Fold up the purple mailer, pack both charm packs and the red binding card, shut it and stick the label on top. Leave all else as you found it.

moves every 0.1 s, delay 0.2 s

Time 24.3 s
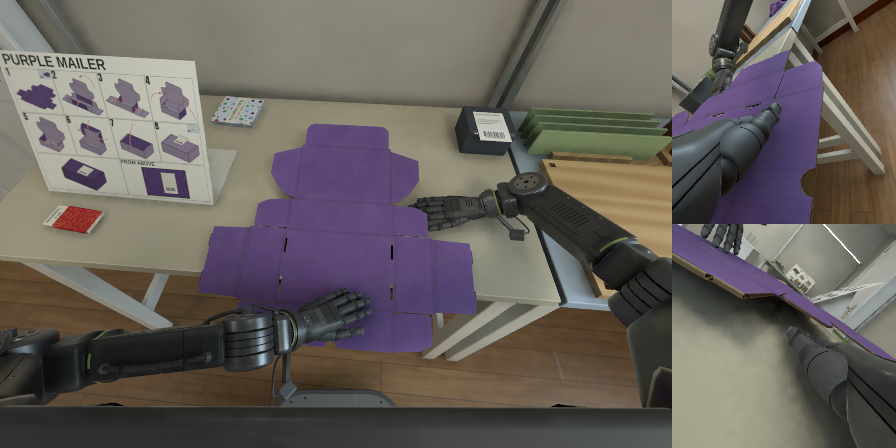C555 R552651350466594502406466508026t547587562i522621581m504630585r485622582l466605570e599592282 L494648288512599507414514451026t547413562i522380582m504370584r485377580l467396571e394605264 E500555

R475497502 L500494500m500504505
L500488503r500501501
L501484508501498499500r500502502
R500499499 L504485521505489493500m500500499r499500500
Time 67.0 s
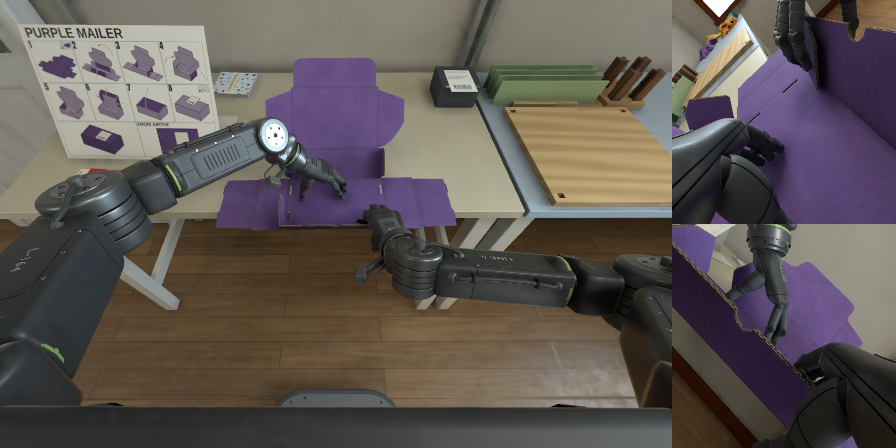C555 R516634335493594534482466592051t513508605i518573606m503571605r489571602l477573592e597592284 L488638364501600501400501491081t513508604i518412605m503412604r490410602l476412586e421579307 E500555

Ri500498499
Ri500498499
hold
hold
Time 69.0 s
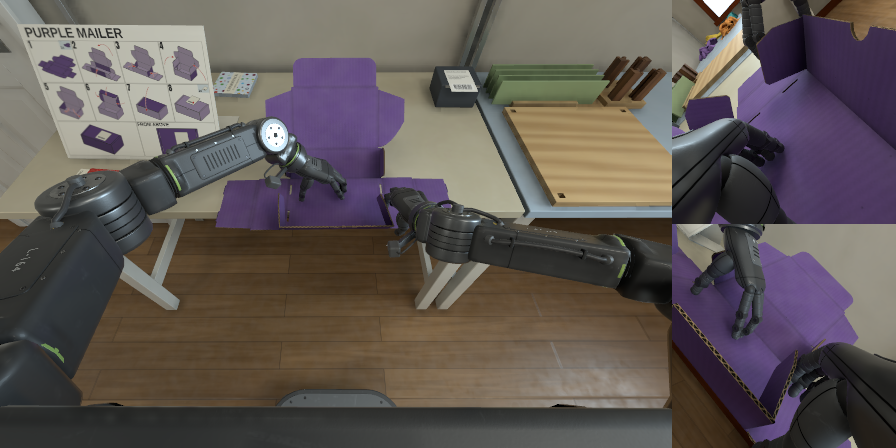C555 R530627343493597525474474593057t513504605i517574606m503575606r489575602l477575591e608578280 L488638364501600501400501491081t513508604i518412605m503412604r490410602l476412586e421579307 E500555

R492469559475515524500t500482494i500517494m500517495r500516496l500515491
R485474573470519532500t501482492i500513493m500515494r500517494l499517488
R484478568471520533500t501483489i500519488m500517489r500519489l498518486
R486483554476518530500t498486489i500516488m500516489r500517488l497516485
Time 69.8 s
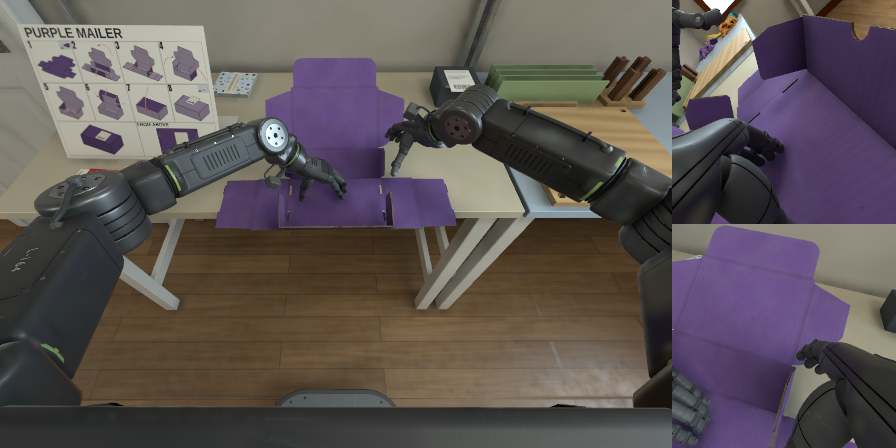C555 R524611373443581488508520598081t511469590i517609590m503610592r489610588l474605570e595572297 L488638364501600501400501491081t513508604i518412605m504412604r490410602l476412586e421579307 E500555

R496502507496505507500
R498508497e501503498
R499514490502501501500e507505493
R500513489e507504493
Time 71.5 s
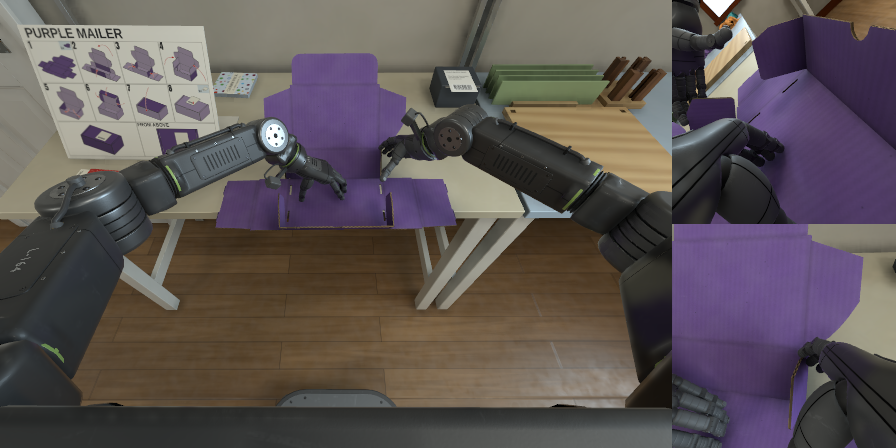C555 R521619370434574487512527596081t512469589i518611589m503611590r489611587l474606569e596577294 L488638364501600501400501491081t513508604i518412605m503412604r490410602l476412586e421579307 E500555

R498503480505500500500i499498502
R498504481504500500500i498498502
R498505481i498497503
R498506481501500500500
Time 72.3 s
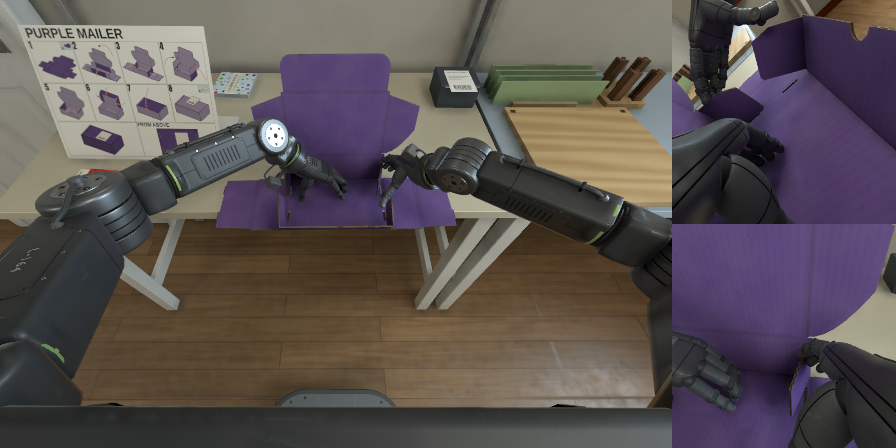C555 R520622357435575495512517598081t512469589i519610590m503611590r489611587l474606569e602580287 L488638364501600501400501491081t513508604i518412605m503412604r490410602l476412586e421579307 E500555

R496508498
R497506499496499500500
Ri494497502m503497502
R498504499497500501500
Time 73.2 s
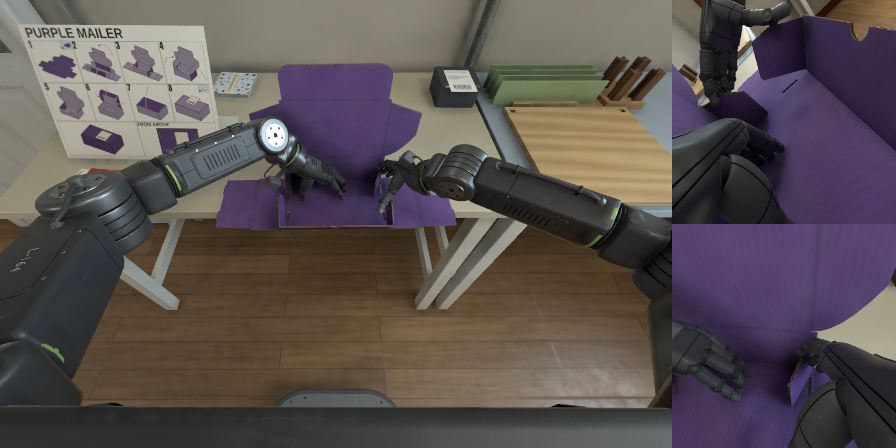C555 R519623356434575494512519597081t512469589i521611589m502612590r489611587l474606569e602579287 L488638364501600501400501491081t512508604i517412605m503412604r490410602l476412586e421579307 E500555

Ri489496502m505495503 L498457496500499497500t500504498i500496498m500496499r500497498l500498498
Ri489496502m506495503 L500435487501496492500t500497501i500503501m500502501r500504500l500503502e468475495
Ri488496502 L502441471502492486500t500490502i500510502m500509501r500510501l500508504
Ri488496501 L503463454502490481500t500485502i500512501m500512501l500510505
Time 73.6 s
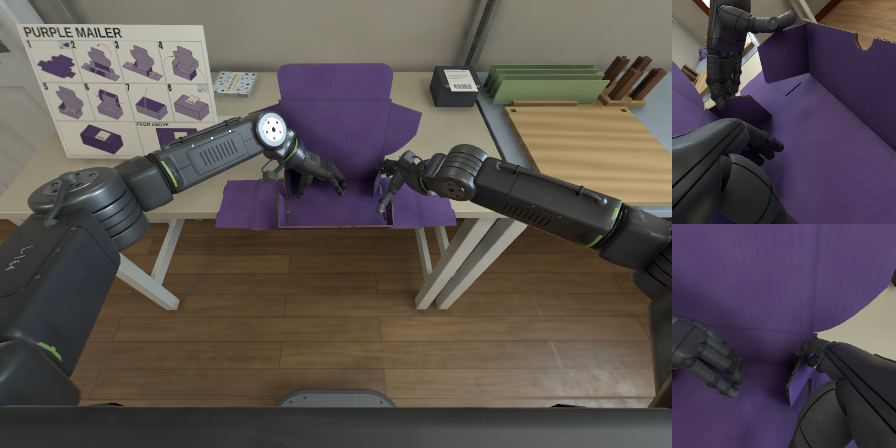C555 R518623356434575494512518598081t512469589i521610590m502611590r489611587l474606569e602579286 L487630363502600500400502491081t512512602i517410604m503408604r490408601l477412586e415574306 E500555

Ri487496501 L504485434503487478500i500509500m500512500r500511501l500508504
Rm507495503 L504495418504485477500t500497500m500505500r500505500l500502501
Ri486496501 L504503409505484479500t500497500i500499499m500505500r500504500l500502501
Ri485496501m508495504 L506509408504485482500t500499500m500501500r500503500
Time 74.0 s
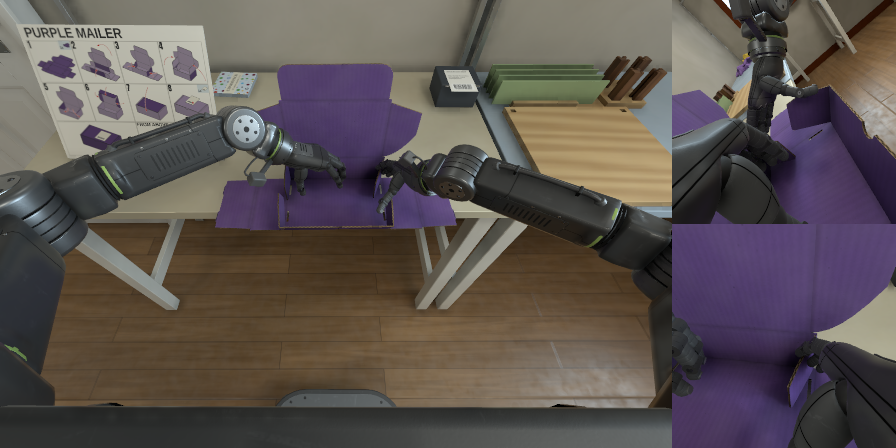C555 R519623356434575494512519598081t512469589i521610590m501611590r489611587l474606569e602579287 L489617348523597507405523478063t512498605i517424606m503421605r490421602l476423591e396575294 E500555

L511519423503488487500t500501500i500499500r500501500l500501500
Ri485496501m509494504 L517530443502490491500t500501500m500501500r500502500l500501500
Ri484495501 L521538471t500494500i500504500m500502500
Rm510493504 L522540493500497497500t500497500i500503500
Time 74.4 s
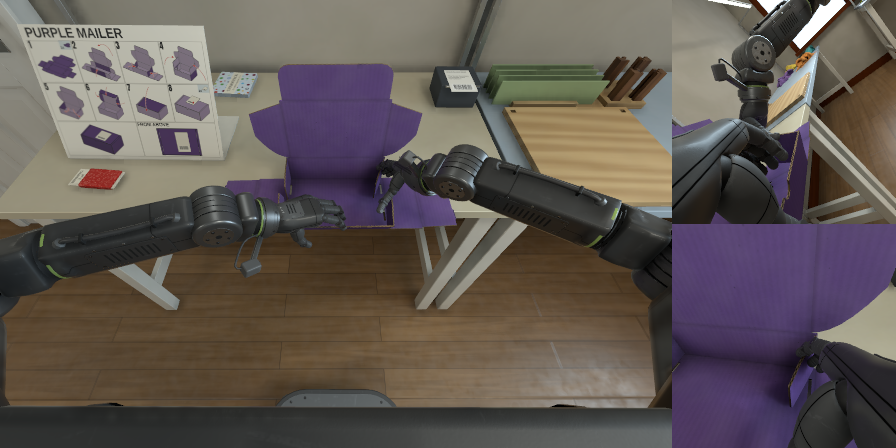C555 R519623356435575494512519597081t512469589i520610590m501612590r489611587l474606569e602579287 L493623318539590518417543463063t512498605i517423606m503423605r490424602l477425592e387588277 E500555

L517529509t500497500i500501500
Ri483495501m511493504 L509516516t500501500m500501500l500497499
L503502520i501500500
Rm512493503 L500495523i500501500
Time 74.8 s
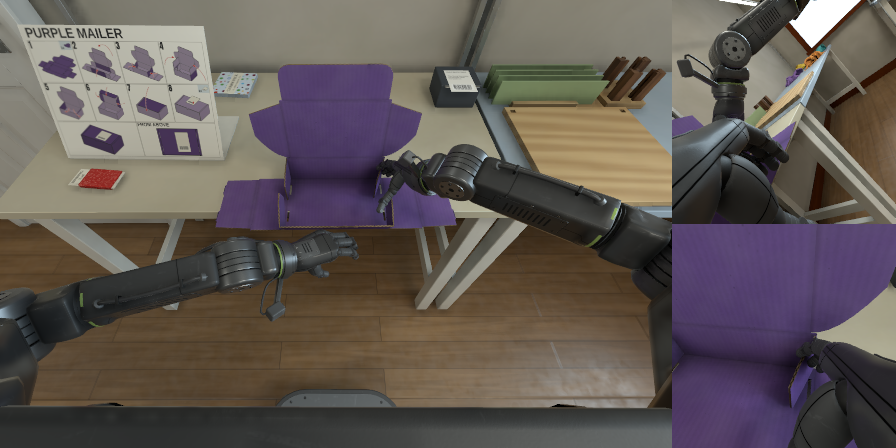C555 R519623356435576494512518598081t512469589i520610590m501611591r489611587l474606569e602579287 L499633317541589519420545461057t512494605i517425606m503425605r490425602l477427592e393597275 E500555

Ri482495500 L499493523
L499494522
Ri481495500m513493504 L500496520
L500499518
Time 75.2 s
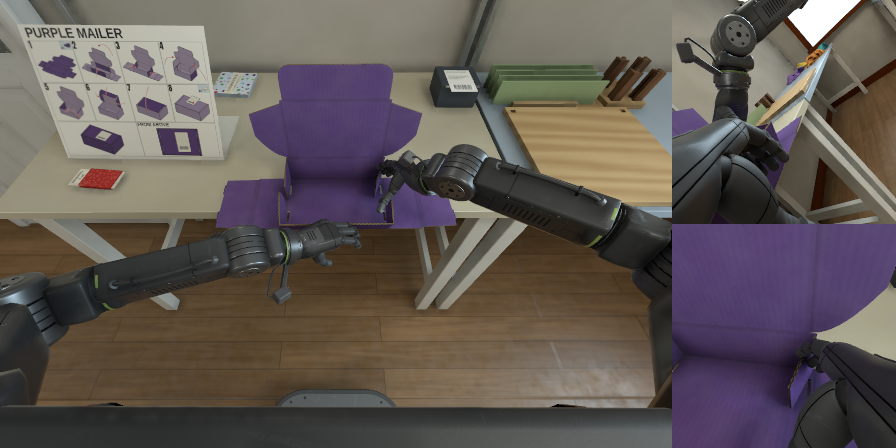C555 R519623356435576494512518598081t512469589i520610590m501611590r489611587l474606569e602579287 L499632325541589519420545461057t512495605i517426606m503426605r490425602l478426592e395593281 E500555

R498506497500500500500m514492504 L500500513l498498499
R499509497503500500500i480495499 L500500507
R499510496506500500500
R499510497506499500500t500501502i485494502m511493504r500499502l501498502 Ll497497499
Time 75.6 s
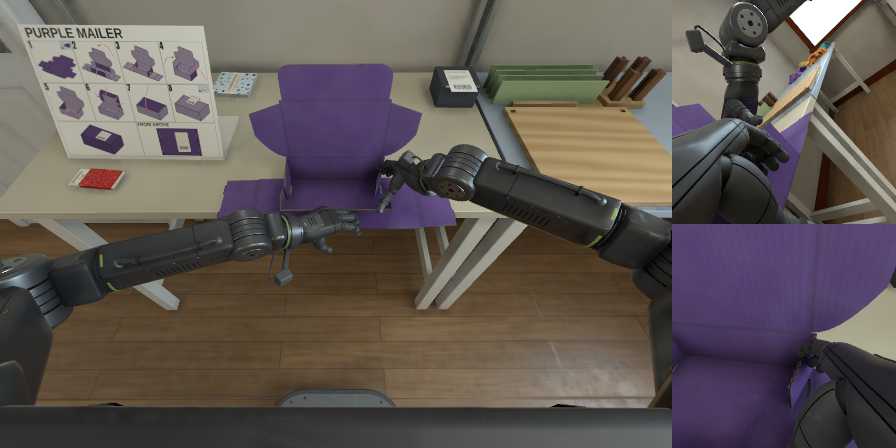C555 R519624356435576496513517598081t512469589i520610590m501611591r489611587l474606569e602580286 L499632331541589519420545461057t512495605i517426606m503426605r490425602l479426592e396591284 E500555

Rt500502501i494498501m505498501r500497503l501498503 L499500500l496495499
R499505500t500505503i497496502m503497501 L499500499
Rt500507504i497495503r500494504l501497504 L494500489l496496499
Rt500504503i497496503m502498502 L487500475l496496499
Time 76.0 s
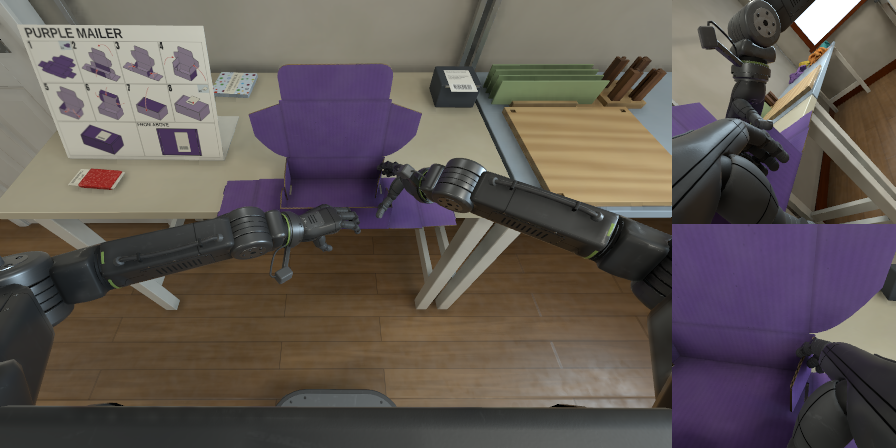C555 R519625356436577502513508599081t513470590i521610590m501611591r489609589l475604571e603582285 L499632331541589519420545461057t512495605i517426606m503426605r490425602l478425592e396591284 E500555

R499503500t499504503m502498502r500501499l500500499 L466506467499500501500l499499499
Ri496496503r500503498 L445512466499501502500l501501500
Rt498505504m502497502 L434517477499501503500l502502501
Rt498506504i495494504 L436519487498502503500l502503501
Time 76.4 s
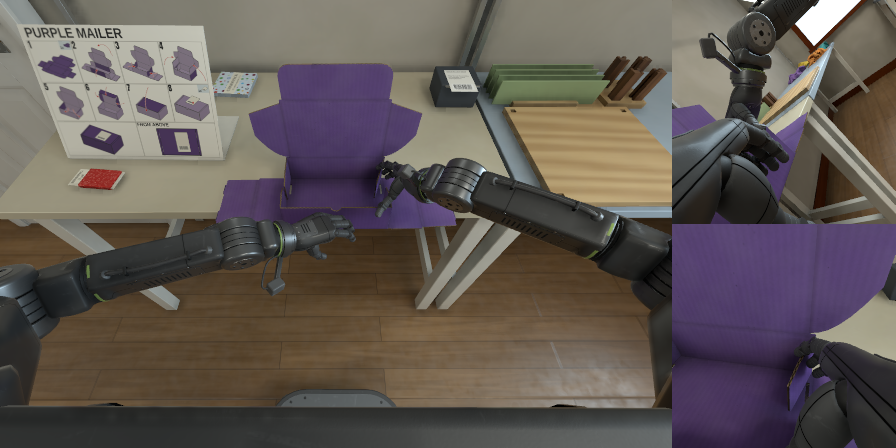C555 R519625356436576501512509599081t514472592i522609590m501610591r489607591l475602574e603582285 L490633322540590519419544461057t512495605i517426606m503426605r490425602l475422591e387589275 E500555

Rt499507504m502496502 L442519496
Rt499506504 L442521503498500502500l501500500e489441515
Rt499502501i496496502m502497502r500495504l501498502 L433529510498500504500l500499500e498446521
L423538515498502505500e502464517
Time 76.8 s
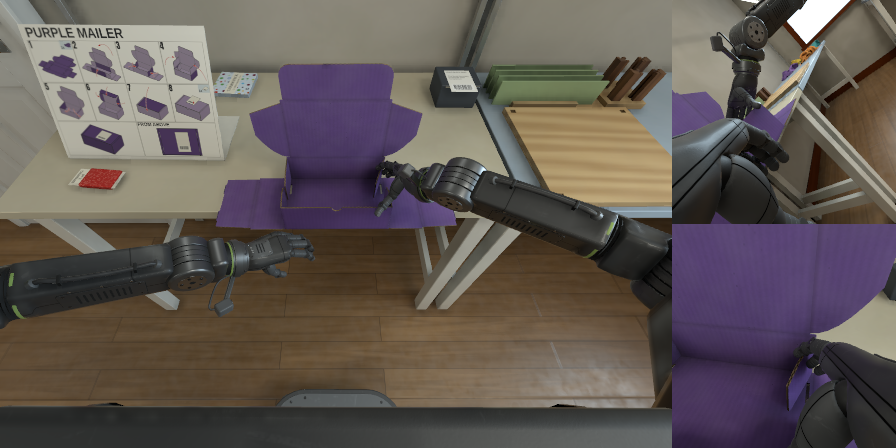C555 R519625356436576501513509599081t514474593i522608592m501609591r489608590l475602574e603582285 L472639319538591517417542462057t512495605i517426606m503426605r490425602l477425592e378571273 E500555

L417546518497504506500e505487513
L419548520497505506500e505508506
L430539522497504505500e506517504
L445525527e507519505
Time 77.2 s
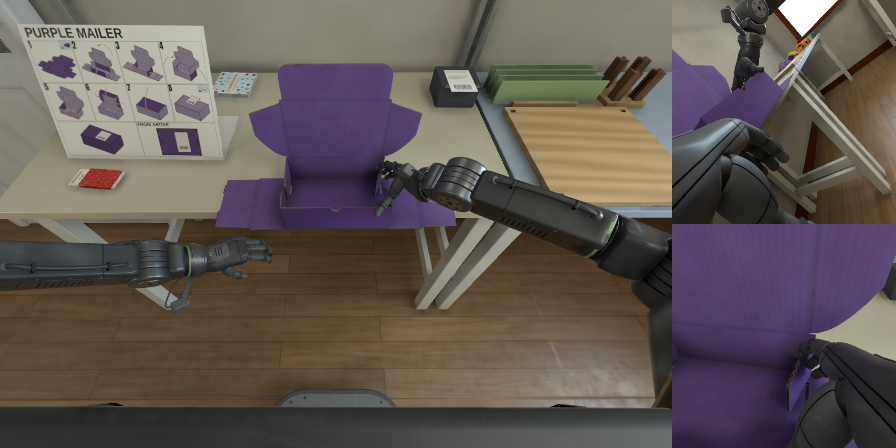C555 R519625356436577501513509599081t515474593i522607591m501609591r489603594l476598577e603582285 L446652324535593515415538463057t512495605i517426606m503426605r490425602l477424591e379563277 E500555

L466510537499501503500e511517511
L484501541e514513516
L495497531
hold
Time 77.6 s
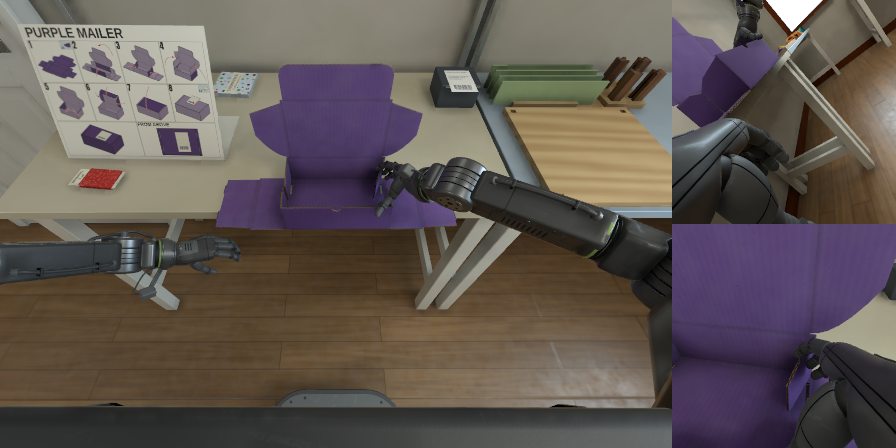C555 R519625356436577501513509599081t514474593i522607591m501609592r489603594l476598577e603582285 L428660336532594512413534466057t512495605i517426606m503426605r490425602l477424591e382570280 E500555

hold
hold
L498483501501499499500
L496466503501499498500e487484487
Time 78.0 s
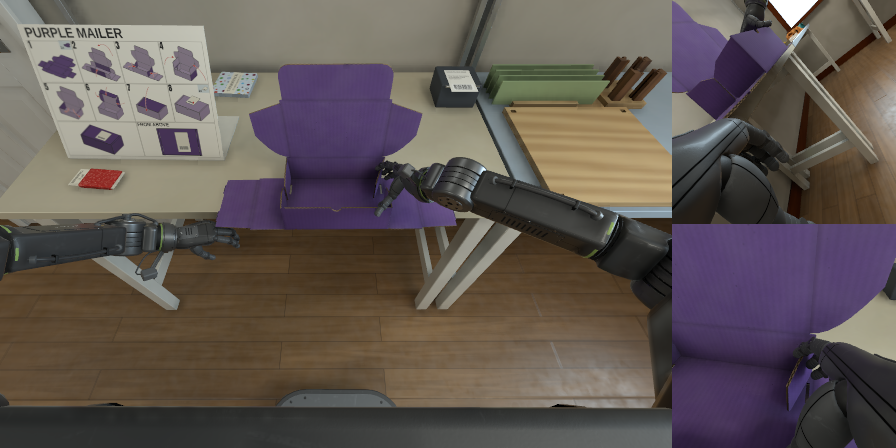C555 R519625356436577501513509599081t514474593i522607591m501609592r489603594l476599577e603582285 L428660340531594512412533465057t512495605i517426606m503426605r490425602l477424591e384570282 E500555

L494452504501499497500
L496448504501500497500
L501444505501501497500e487478484
L508441506501503497500e490477487
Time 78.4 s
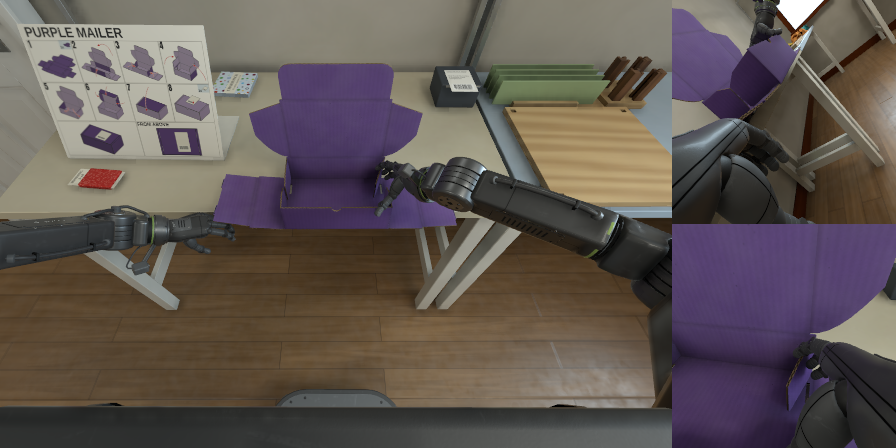C555 R519625356436577501513509599081t514474593i522608591m501609592r489603594l476599577e603582285 L426648341533593514414536465057t512495605i517426606m503426605r490425602l477424591e379563277 E500555

L520437508500505499500e495476495
L532436510499507501500e500475503
L546441511499509504500
L555450511498511506500
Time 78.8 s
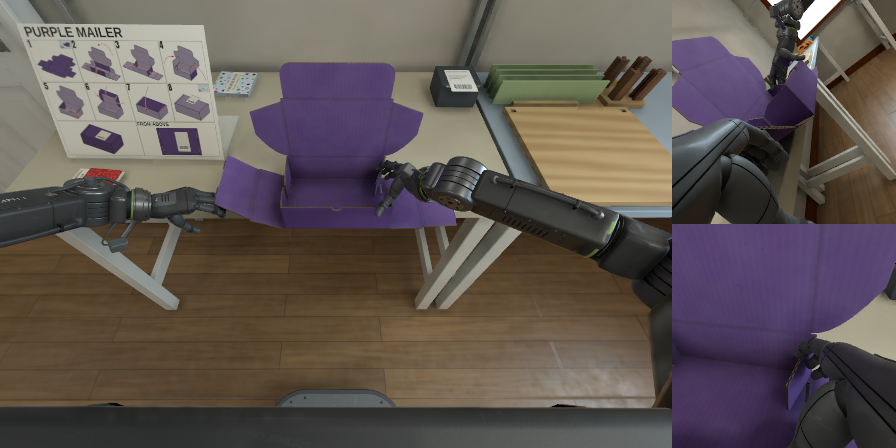C555 R519625356436577501513509599081t514473593i522608591m501609592r489603594l476599577e603582285 L430628343535593513413538468056t512495605i517426606m503426605r490425602l477424591e376555274 E500555

L562463511498512508500m500499500
L564475511498513509500
L562489509498513510500
L558500508498513510500m501496499
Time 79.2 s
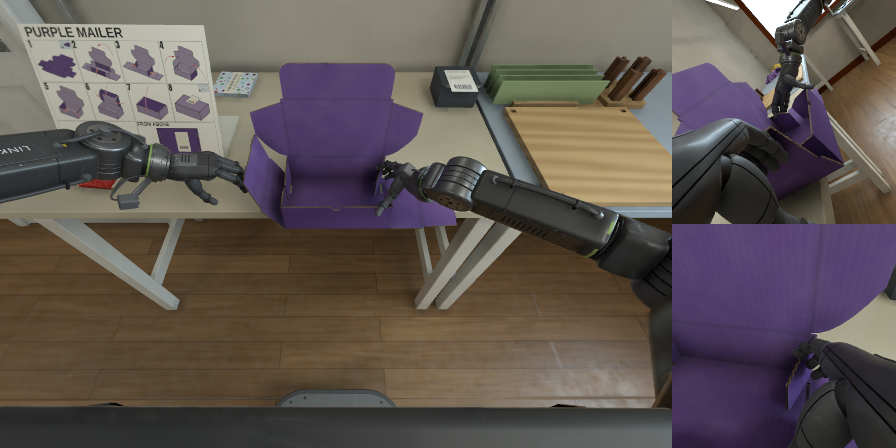C555 R520625356436577501513510599081t514473592i522608591m500609592r489603594l476599577e603581285 L448611347530595507407531478055t512495605i517426606m503428606r490425602l477424591e383545284 E500555

L548510507499510509500m501494499
L537516505499508507500
L527520504500506506500m501491499
L523523502499506506500i501495500m501487500
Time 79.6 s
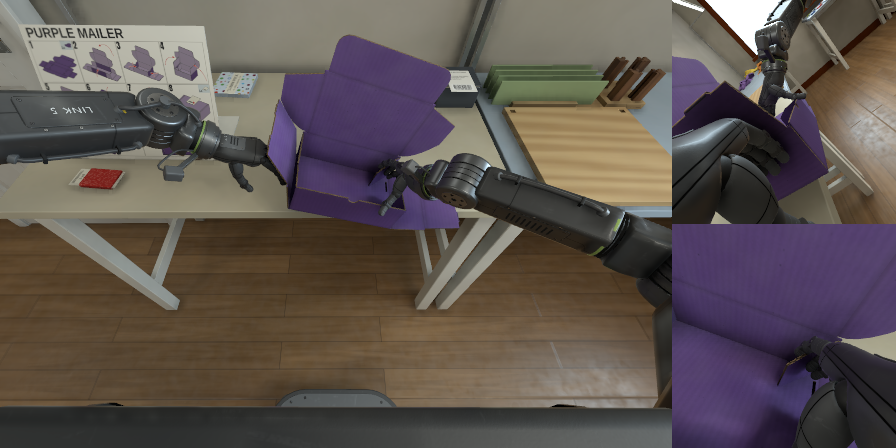C555 R520624357435576500512511599081t513471591i522609590m499606593r489603594l476599577e603581286 L465611350521598502403521491052t512495605i517428606m503432605r490425602l477424591e394542297 E500555

L521525501499505508500i501494499
L519526500499504510500i501494499m501484500
Ri495495504 L516525500500504516500m501483499r500496500
L513524500499504522500m501483499e535489519
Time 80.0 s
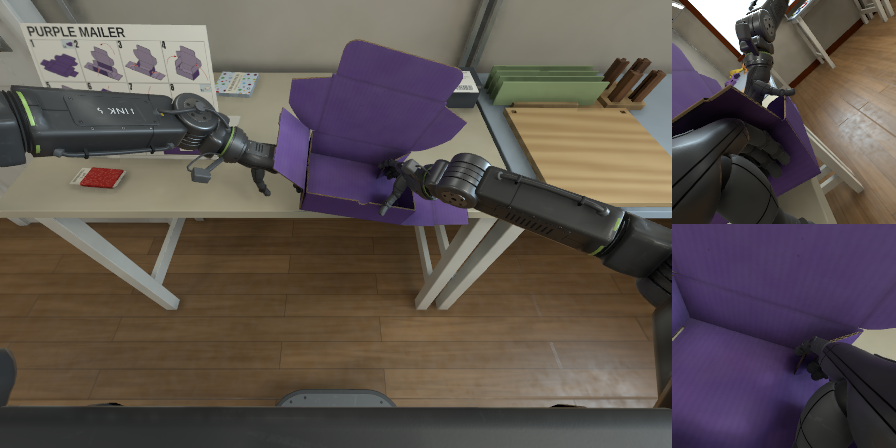C555 R521624357435576500513511599081t513471591i523610589m497606593r488603594l476599577e604581285 L471619351516599501401516496054t512495605i518425605m504432605r490426602l477424591e402544302 E500555

L506520500500503527500i500501500r500500499e538484518
Rt500503502i500499501r500499501 L500517498500501528500m500495500r500501500e538486516
Rt500496498i500503499m500501500r500505496l499503497 L495515497501500529500i499502501m499497500e537487514
Rt500495497 L492513498500500527500m499499500e534493512
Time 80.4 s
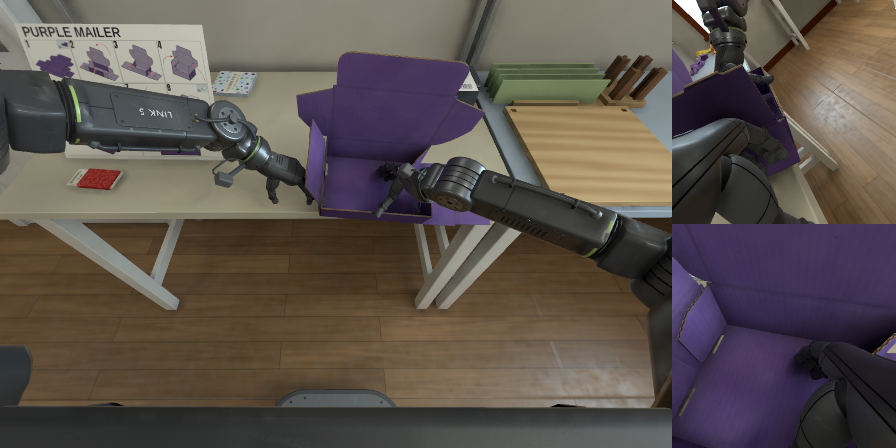C555 R519626356435576499512511599081t512475593i518605593m503606593r489603594l476599577e602582284 L473626350492600499400492499063t512495605i518424605m505416604r490425602l477424591e412540306 E500555

Rt500495497m500501500l499503497 L494509499500500519500m499501500
Rt501497498l499503497 Li500501500m500503500
Rt500498499 Lm500509501
Rt501499499 Lm500509501
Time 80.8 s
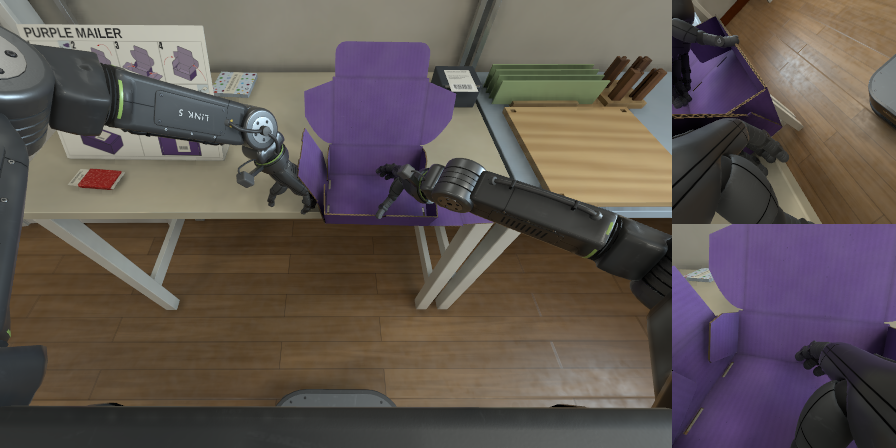C555 R519626356435576500512510599081t512470591i518608592m503608593r489608590l475602574e602582284 L470630350465594499406465499062t512495605i517425606m503415604r490425602l477424591e421537310 E500555

Rt503499499 Lm500507501
Rt502500500 L499500499
Rt503501501
L499500499m500501500
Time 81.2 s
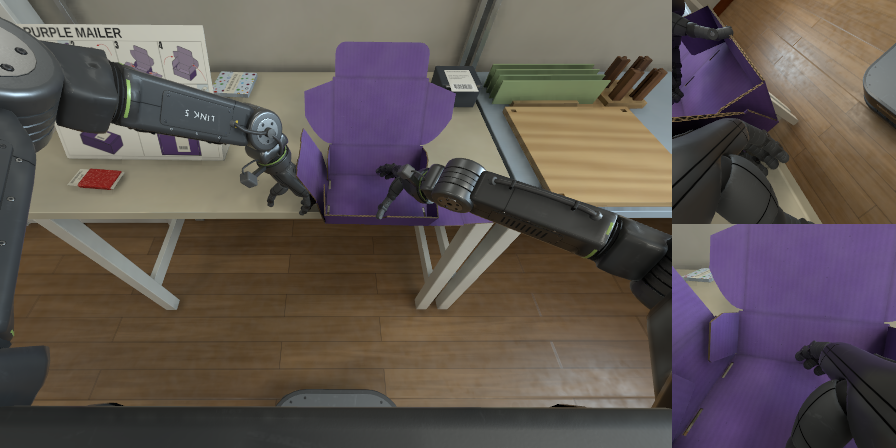C555 R519626356435576500512510599081t513469590i518608592m503608593r489608590l475603572e603582284 L470630350464593500407464499057t512495605i517426606m504425605r490425602l477424591e421537310 E500555

Rt502501500 L499500498
Rt500501500
Rt497502501
Rt498502501
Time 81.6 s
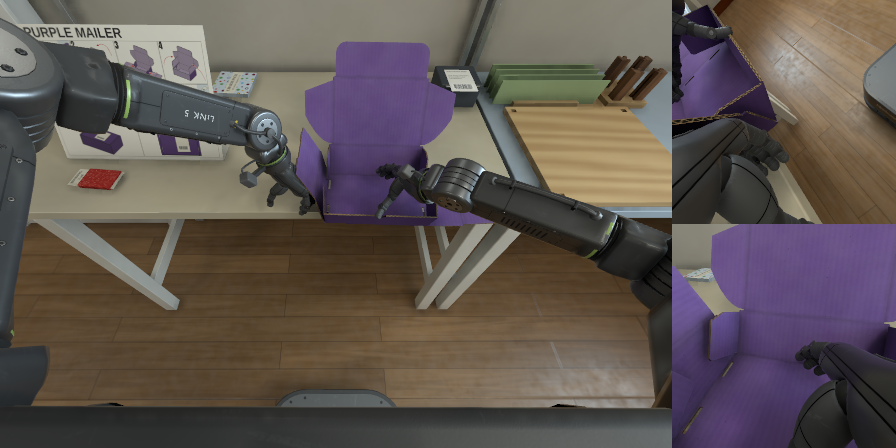C555 R519626356435576500512510599081t514470590i518608592m503608593r489608590l475603572e603582284 L470630350464593499407464499057t512495605i517426606m504426605r490425602l477424591e421537310 E500555

hold
hold
Rt500501500 L495501499500500498500
L491502499500501496500i500502500m500503500r500502500l500503500e485511497
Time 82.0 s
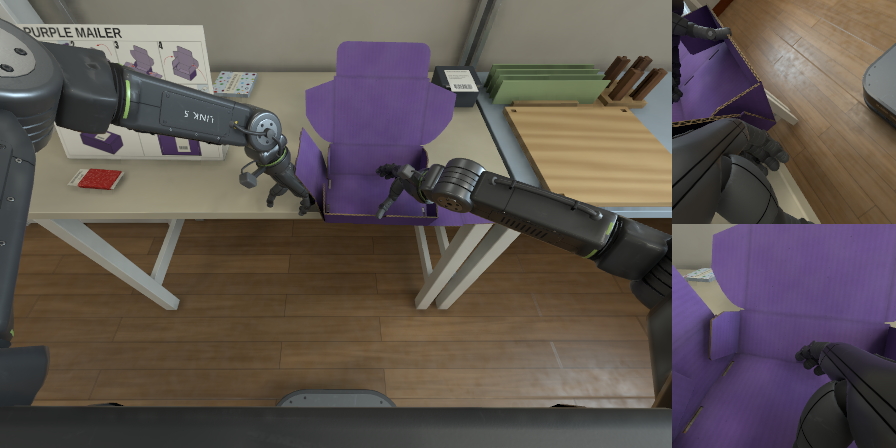C555 R519626356435576500512510599081t512471591i518608592m503608593r489608590l475603572e603582284 L470630350464593499407464499057t512495605i517426606m504426605r490425602l477424591e421537310 E500555

Rt500500499 L489502499500502494500t500497500i500504500m500504500r500504500l500504500e478517495
Rt500499500 L489502499500503492500t500494500m500505500r500504500l500505500e475519493
L490501499500504492500t500497500i500504500m500505500r500505500l499505500e478518493
L492500500500504491500t500495500i500504500m500505500r500505500l499506500
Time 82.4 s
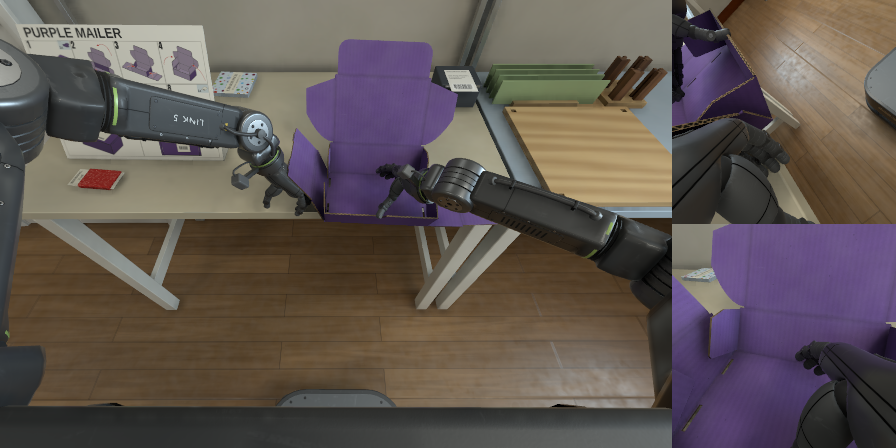C555 R519626356435576500512510599081t512471590i518608592m503608593r489608590l475603572e603582284 L467631350470595500405470501051t512493605i517429606m504429605r490428602l477428592e415541308 E500555

Rt501500501 L495500500500503490500t500492500i500504500m500505500r500505500l500505500
L498500499500502489500t500490500i500507500m500505500r500507500l500505500
L501501499500502490500t500490500m500505500l500506500
L502501499500502491500t500495500i500507500m500507500r500507500
